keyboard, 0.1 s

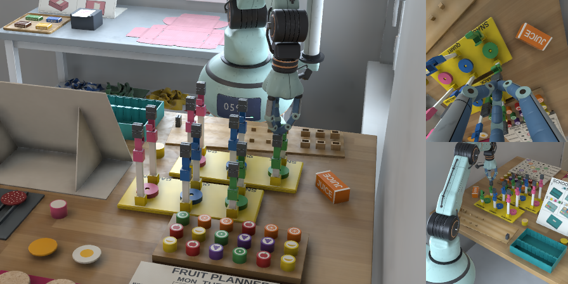R 167 690 1404, -3 100 0, 27 0 -96, 0, tips 0 -5 147, 5 4 147, -7 4 146. Base. Camera 862, 1 46 89, 100 -1 0

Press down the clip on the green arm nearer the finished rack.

> r1 z2
